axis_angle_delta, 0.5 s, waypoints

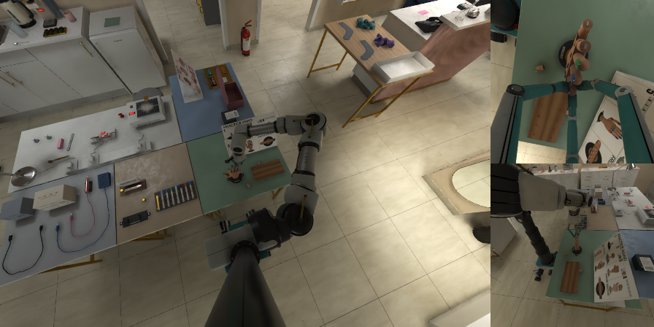R 448 -129 217, 2 3 -100, 97 -24 1, 9, tips 0 -12 199, 9 5 199, -9 5 199. Base. Camera 32 -28 1233, 37 -13 -92, -34 -94 0

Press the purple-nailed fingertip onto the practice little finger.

position: 0.0 0.0 -0.6; rotation: 0.88 -0.46 0.05 0.2; gripper: 0.7; thumb: 0.0 1.6 -0.6; index: -2.0 -1.3 -0.9; middle: 1.8 -1.2 -0.9
base: 0.0 0.0 0.0
